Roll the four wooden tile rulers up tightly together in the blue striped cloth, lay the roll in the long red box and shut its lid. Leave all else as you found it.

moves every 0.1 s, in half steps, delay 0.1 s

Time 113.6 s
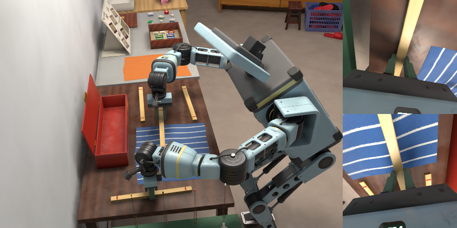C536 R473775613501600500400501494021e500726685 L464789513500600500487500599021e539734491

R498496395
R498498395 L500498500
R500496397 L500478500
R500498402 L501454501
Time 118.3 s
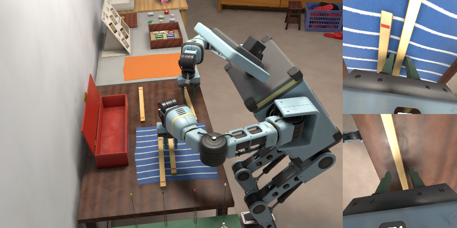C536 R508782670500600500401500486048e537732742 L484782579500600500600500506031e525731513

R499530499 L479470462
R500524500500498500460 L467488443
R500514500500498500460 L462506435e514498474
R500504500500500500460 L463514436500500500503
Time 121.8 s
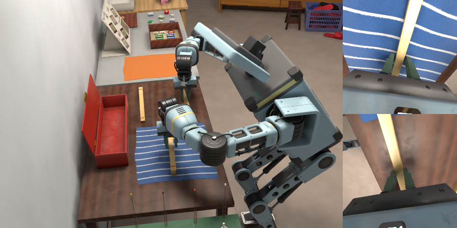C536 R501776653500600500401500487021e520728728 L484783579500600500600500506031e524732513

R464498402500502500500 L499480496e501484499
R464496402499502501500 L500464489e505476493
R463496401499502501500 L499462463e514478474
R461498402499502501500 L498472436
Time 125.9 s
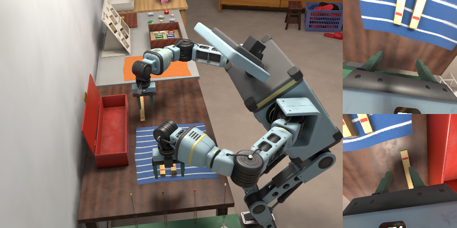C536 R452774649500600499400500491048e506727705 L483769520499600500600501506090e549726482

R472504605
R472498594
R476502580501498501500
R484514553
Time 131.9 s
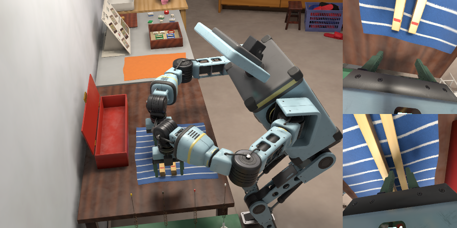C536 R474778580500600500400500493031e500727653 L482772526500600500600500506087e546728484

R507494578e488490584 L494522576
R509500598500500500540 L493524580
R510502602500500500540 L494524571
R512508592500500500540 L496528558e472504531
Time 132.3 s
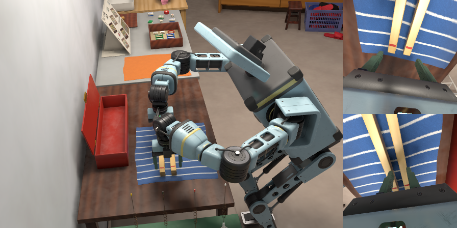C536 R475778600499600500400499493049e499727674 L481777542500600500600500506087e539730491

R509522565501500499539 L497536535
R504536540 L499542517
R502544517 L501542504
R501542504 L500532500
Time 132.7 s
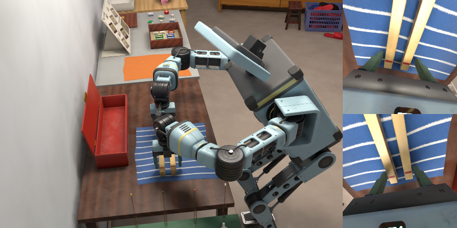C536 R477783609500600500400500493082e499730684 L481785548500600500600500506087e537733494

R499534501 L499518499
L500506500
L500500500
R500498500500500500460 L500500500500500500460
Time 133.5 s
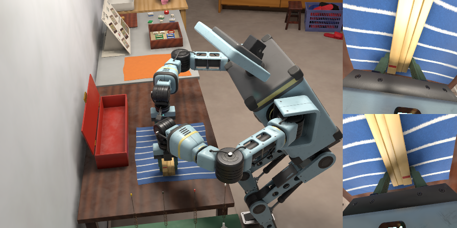C536 R477788610500600500400500493051e499732684 L481787547500600500600500507052e537734494

hold
hold
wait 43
R499500499500502500510 L500500500500500500510
R499500499500502500505 L500500500500500500505
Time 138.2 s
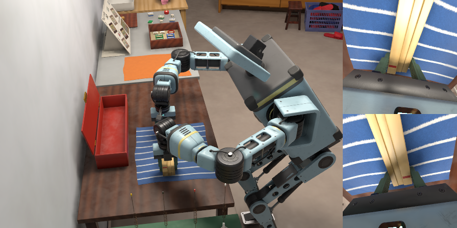C536 R477788610500600500400500493058e499732684 L481787547500600500600500507055e537734494

R500500500
hold
R500496500 L500496500
R500478500 L500478500
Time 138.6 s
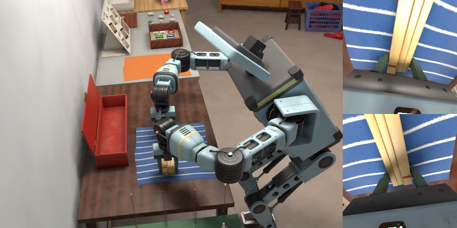C536 R477787610500600500400500494056e499732684 L481787547500600500600500507056e537734494

R500458500 L499458499
R492450500e501468499 L492450500
R479456498 L480456499
R449476495 L451476497e478484529
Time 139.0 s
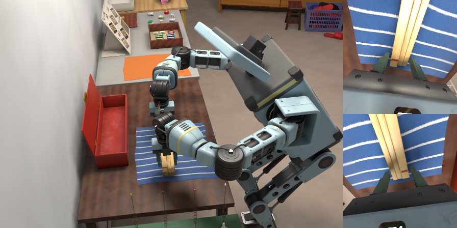C536 R474778610500600500400500494056e499727683 L479778547500600500600500507056e536731495

R421494494500500500486 L422496496500500500486e466488548
R403506495 L404508493
R398508496 L401510493
R414520495 L418522494
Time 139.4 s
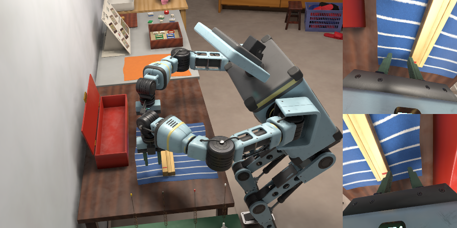C536 R455778608501600500400501494042e498728672 L460778546500600500600500507042e527730508

R436532496 L439532496
R462542497 L463540496
R483542499 L483542499
R494526500 L494528500
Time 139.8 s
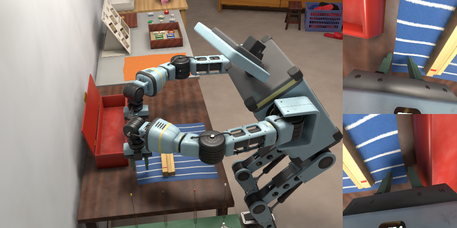C536 R446786608501600500400501494042e498732664 L451786546500600500600500507042e523734517

hold
hold
hold
R500502500 L500502500
R503506500 L500506500
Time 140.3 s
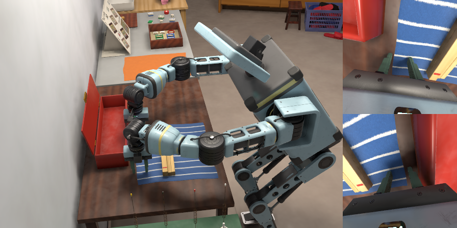C536 R446787608500600500400500494042e498733664 L451787545500600500600500507042e523734517

R506510500 L500510500
R506512500 L500512500
R503514500 L500512500
R500512500 L500510500
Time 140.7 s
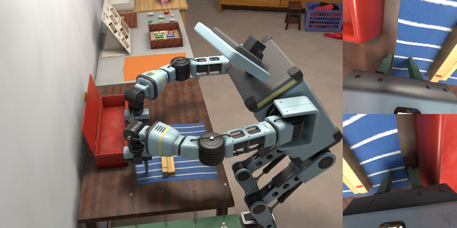C536 R447789608500600500400500494042e498734665 L451789546500600500600500507042e523735517

R500508500500500500489 L500510500499502499489
R503508500 L503510500
R506508500500500500490 L506508500500500500481
R508508500500500500490 L508508500
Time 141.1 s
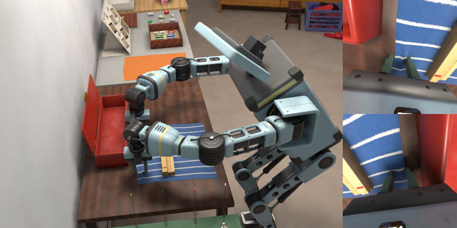C536 R448790608500600500400500494025e498734666 L452789546501600500600499506025e523735516

R511508500500500500490 L510508499500500500490
R513508502500500500490 L513508499500500500500
R511508500500500500493 L511508500500500500495
R511508500500500500495 L511508500500500500495
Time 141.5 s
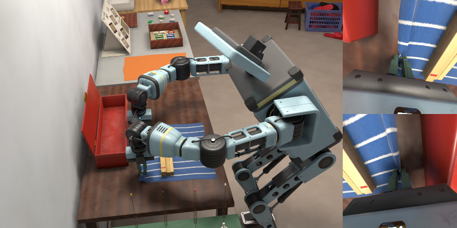C536 R450789608500600500400500494005e498735669 L454789546500600500600500507005e525736513

R510508502 L508508500
R507508502 L508508500
hold
R503508500
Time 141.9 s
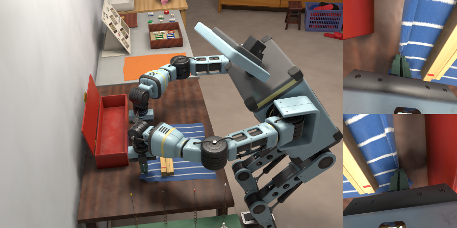C536 R452789608500600500400500494003e498735670 L456789546499600500600501506004e525736511

L501508499
hold
hold
hold
R506490500 L507488499
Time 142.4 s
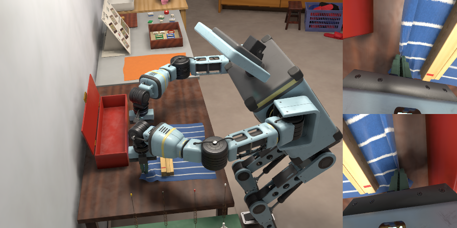C536 R452789608500600500400500494003e498735670 L456789546499600500600501506004e525736511

R511470500 L513468499
R523448501 L523446501
R538438503 L537438504
R552442503 L549440503
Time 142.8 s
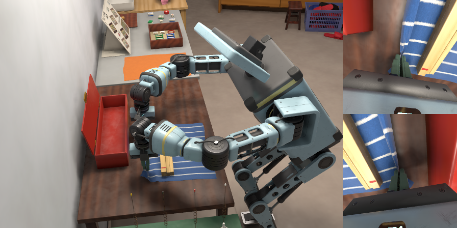C536 R456782608500600500400500494003e498730674 L460781546500600500600500507004e527732507

R558452504 L561452504
R566470504e506480536 L569470504e529486454
R573486503 L575486504e532490455
R572510504 L572510504e530502459
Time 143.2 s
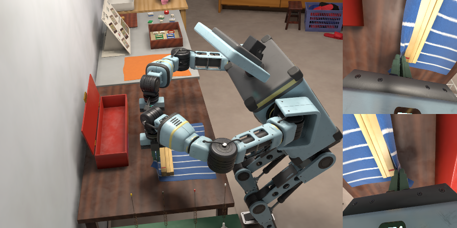C536 R469773609499600500400499494003e499726681 L473772547499600500600501506004e534729497

R564530504 L564530504
R544540503 L544540503
R524536502500500497521 L527536502499500499520
R520522501 L521522502
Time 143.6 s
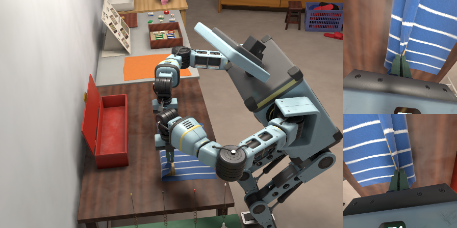C536 R480779610499600500400499494003e499730685 L485778548499600500600501507005e538732492

R523508501 L523510501
R528500501 L528500501
R535500503 L534500501
R535504503 L535504503
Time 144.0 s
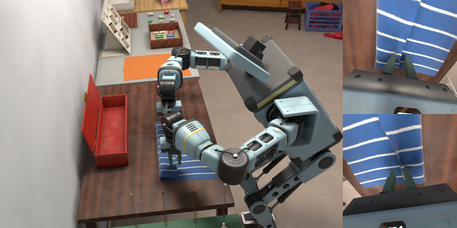C536 R486781610500600500400500494024e500731687 L490780548500600499600500506024e541733489

R532512503 L531512504
R523526501 L523526501
R517536501 L517536501
R524526502e500506500 L521526502
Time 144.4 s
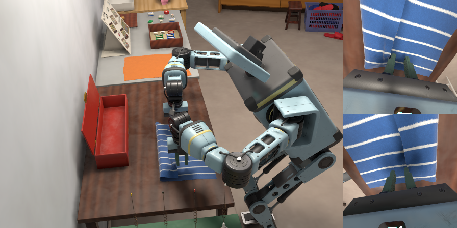C536 R492785611500600500400500494024e500734688 L497784548500600499600500506024e543736487

R535508503 L535508503e513498488
R555498504 L554498502e522492480
R571494503 L568494506
R580490505 L579490506
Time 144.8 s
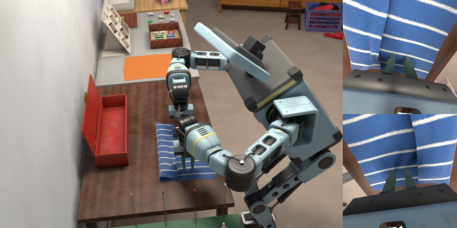C536 R502786611500600500400500494024e500733689 L506786549500600499600500507024e547735483

R582488506500500500518 L579488506501500499518
R572494504 L569494504
R557502502 L554502502
R534516501 L532514503500500500500
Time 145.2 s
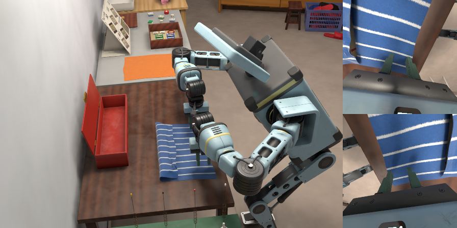C536 R518785612499600500400499494042e500733688 L521784550500600500600500506042e552735479

R517524501 L517522503
R507516502 L507516502
R503506500 L501506499
hold
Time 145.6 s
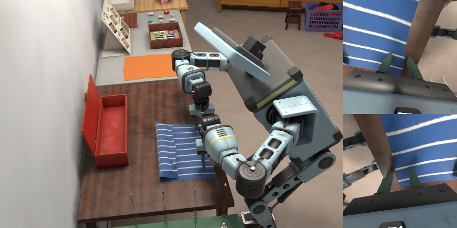C536 R521788613500600500400500494042e500735687 L525787550500600500600500506042e553737478

hold
hold
R497504500 L497504500
R494508500 L497508500
R493512501 L497512500
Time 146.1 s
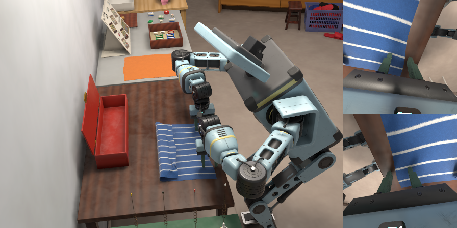C536 R521789612500600500400500494042e500735687 L524788550500600500600500507042e553738478

R494512500 L497512500
R497512500 L499510501
R497510500501500499490 L497510500500500500490
R493508501 L494508500
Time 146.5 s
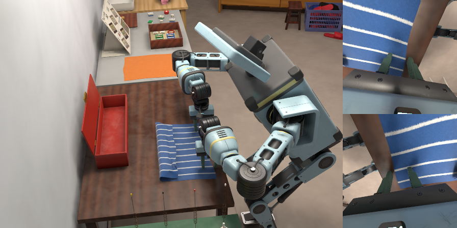C536 R521789612499600499400499494041e500735687 L524789550499600500600501507042e553738478

R489506500501500499480 L492506500500500497480
R489506500 L492506500
R492506500500500497490 L492506500500500497490
R489506500 L487506498
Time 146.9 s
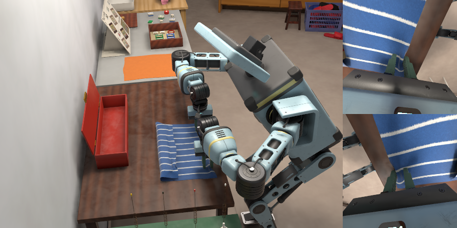C536 R518789612499600500400499494014e500735688 L522789550499600500600501507014e552738479

R489506500500500500495 L489506500499500499495
R486506499500500500495 L487506498499500499495
R487506501 L489506497
R492506500 L490506498
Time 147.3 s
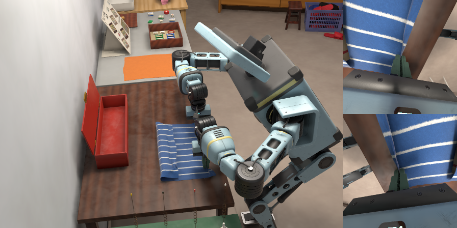C536 R516789612500600500400500493003e500736688 L520789550500600500600500507003e551738480

R494506500
hold
hold
hold
R493484501 L493484498
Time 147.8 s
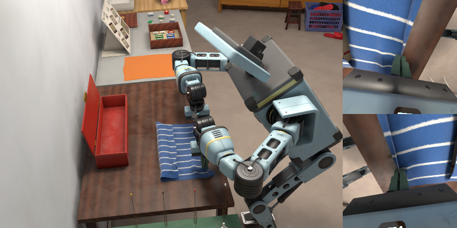C536 R516789612500600500400500493003e500736688 L519789550500600500600500507003e551738480

R487460501 L487460498
R480436499 L480438499
R473424498 L473426498
R462424497 L463424496
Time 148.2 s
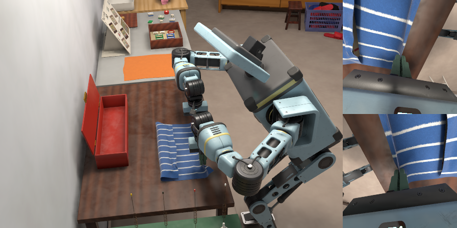C536 R512779612500600500400500494003e500729688 L516779550500600500600500507003e549733481

R453428497 L453430497
R442436496e504464496 L442438496e476466522
R434446496e502468493 L435446495e478468523
R428456496e500484497 L429456494e475470529
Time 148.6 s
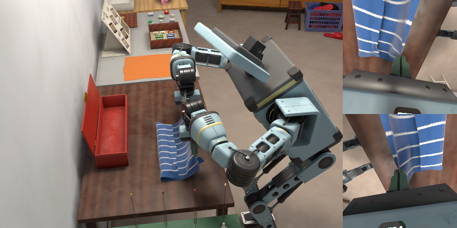C536 R501765611500600500400500494003e501722687 L505764549500600500600500507003e544726486

R422466496e498486486 L424468497e473466530
R417480495e501488483 L418480494e475470534
R417492495 L417490492
R417506495 L418506494
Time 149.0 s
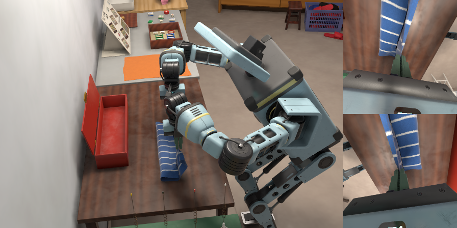C536 R484758610501600500400501493003e500720683 L489758548501600500600499507003e538721493

R417520495 L418522494
R424538497 L424540494
R432552497 L432552494
R443566498 L445566496e479524527
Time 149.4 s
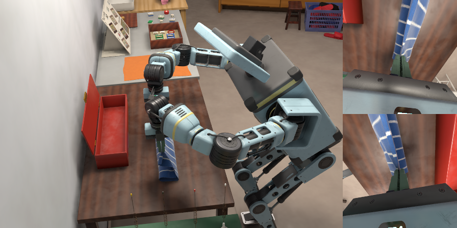C536 R467763609501600500400501493003e499724677 L472763547501600500600499507003e531724502

R456574497 L456572497
R470574497 L472574496
R483570499e499530499 L485570498
R490558501 L490558498
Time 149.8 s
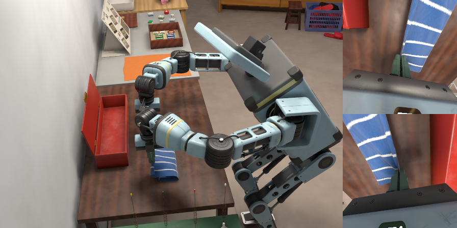C536 R459778608501600500400501493003e498731675 L464778546501600500600499507003e528731505

R492544500501500501521 L493544498501500501521
R487526498 L487524498
R480510499 L479508498
R469502499 L467504500
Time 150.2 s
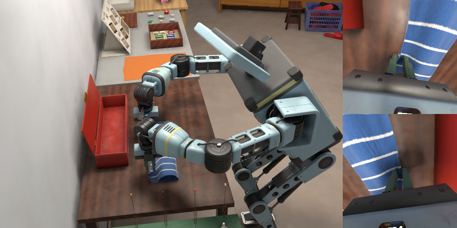C536 R457786608500600501400500493024e498734673 L461786546500600500600500507024e527734507

R460504498 L460504498
R463498496 L463496499
R472484496499500501500 L473480498
R487454498 L490450498e494468514
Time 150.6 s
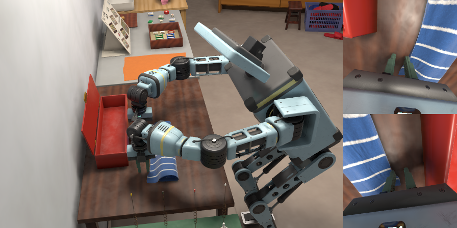C536 R449786608500600500400500493024e498734667 L453785546500600500600500507024e524733515

R506432497 L509430498
R532434490 L536434489
R553454481e502472520 L562458478500498500500
R576476470501498499500 L583480469500496500500
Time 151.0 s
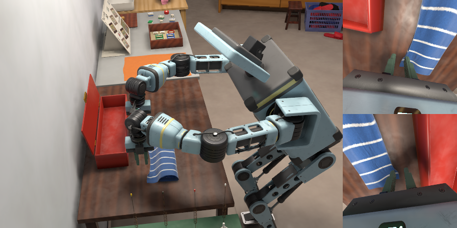C536 R452774606499600500400499493024e498727669 L458773544500600500600500507024e528727507

R595492464501496499540 L599496466499496499540
R602502460499496499540 L608502463499498499540e567504411
R603504462499496499540 L609504462501498499540e573502417
R603504462500498500540 L609504462501496499540e577504424
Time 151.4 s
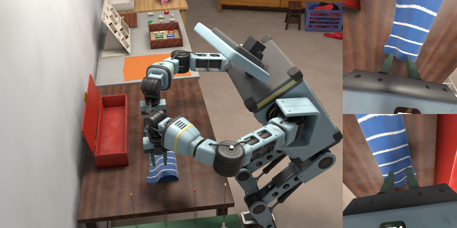C536 R472772599499600500400499491046e498727671 L479771536499600499600501509049e542728488

R602504460501498499531 L608504463501496499528e581502431
R602504460500496497500 L608504463
R602504460 L608504463500498497500
R598504461500496500500 L606504465500496497500
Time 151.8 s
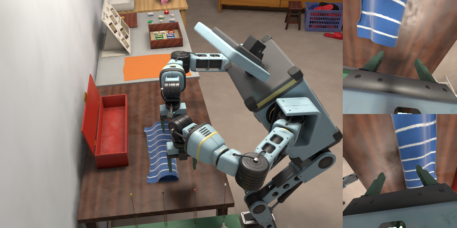C536 R494773590500600500401500489085e499727666 L501772528499600500599501511084e560729474

R591502465e504490461 L600502467
R572502472 L579502473
R550500481500498497500 L554502482
R524500491 L527502491500498497500
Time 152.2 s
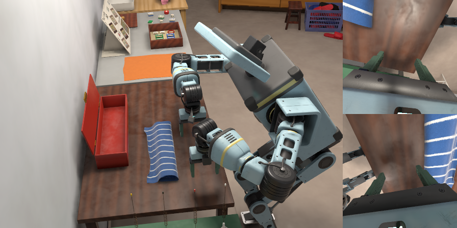C536 R512773584499600500401499487085e499726659 L520772522499600500599501513084e575730467

hold
hold
hold
hold
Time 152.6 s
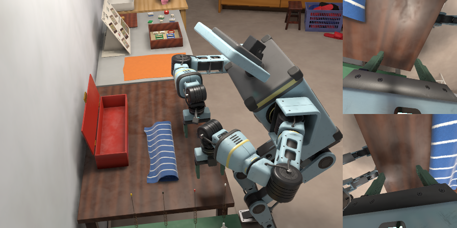C536 R514773583500600500401500486085e499726659 L522772521500600500599500514084e576730467

B505496498
B515488495
B527480492
B535474489
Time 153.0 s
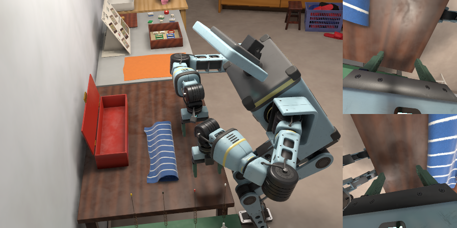C536 R508773588500600500401500488085e494726664 L515772526500600500599500512084e568730471

L496502501 B540470488
B542468487
B540469488
B535473489
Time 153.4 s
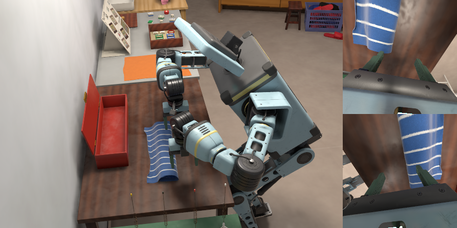C536 R487773603500600500400500491085e476726679 L492772540500600500600500509084e543730483

B528479491
B518486494
B507494498
hold
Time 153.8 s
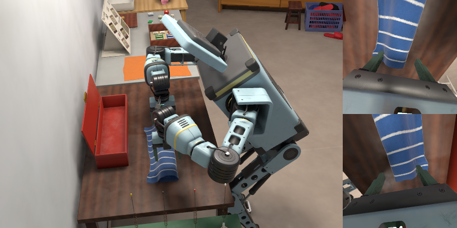C536 R477773610501600500400501493085e468726687 L481773548501600500600499507084e531730490

hold
R501500499
hold
hold
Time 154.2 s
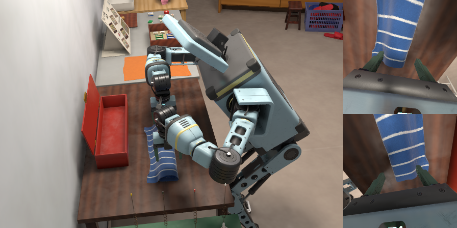C536 R478773610500600500400500493085e469726686 L482772547500600500600500507084e532730490

hold
hold
R500518500 L497518500
R500538500 L497538500
R500552500 L497550500
